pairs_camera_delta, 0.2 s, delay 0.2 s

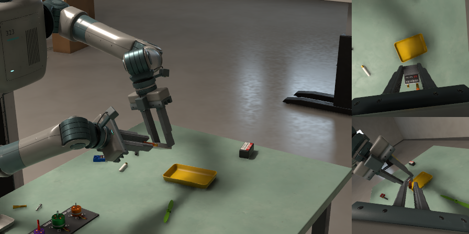R -87 76 1689, 65 14 74, 39 78 -49, 19. L -38 77 1769, 29 93 25, 75 -6 -66, 45. Camera 857, -1 -93 -37

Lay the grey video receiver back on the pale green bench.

R: position x=-1 y=+0 z=+0 rotation rx=+1.7 ry=+0.2 rz=+2.2 grip=-19 | L: position x=+0 y=+0 z=+0 rotation rx=-0.1 ry=+0.1 rz=+0.0 grip=-10
